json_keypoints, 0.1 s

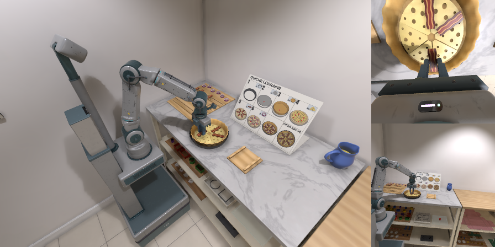R 376 -264 67, 1 1 -100, -1 -100 -1, 21. Base. Camera -109 -882 820, 40 64 -65, 80 -60 -10
{"arm": {"points": [375.6, -265.6, 186.8, 376.5, -243.8, 67.0, 376.2, -285.0, 66.6]}, "base": [0.0, 0.0, 0.000]}

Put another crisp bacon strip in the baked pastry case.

{"arm": {"points": [375.6, -265.5, 170.8, 376.5, -245.3, 50.9, 376.2, -283.5, 50.6]}, "base": [0.1, 0.0, 0.000]}
